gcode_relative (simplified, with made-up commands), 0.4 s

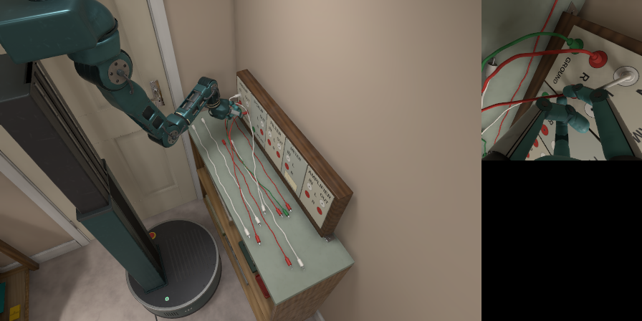R 519 209 980, 77 3 -64, 64 2 77, 18, tips 0 30 105, 10 6 149, -10 6 149. Base. Camera 151 -727 1864, 23 59 -77, 92 -39 -2

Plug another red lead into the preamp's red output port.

G91 G1 X0.0 Y0.0 Z0.0 A0.0 B0.0 C0.0 S32.4
M100 (thumb) 0.0 0.1 1.0
M100 (index) 4.0 2.1 4.1
M100 (middle) -4.1 1.7 3.2
